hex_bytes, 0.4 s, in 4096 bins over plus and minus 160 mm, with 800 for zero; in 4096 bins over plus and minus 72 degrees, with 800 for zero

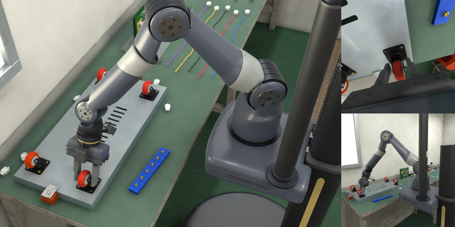R -246 1015 757, -15 92 -36, 92 0 -39, 44. Base. Camera 1049, 0 70 71, 100 0 0

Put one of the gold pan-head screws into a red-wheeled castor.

7C77FC773800800800989800800800
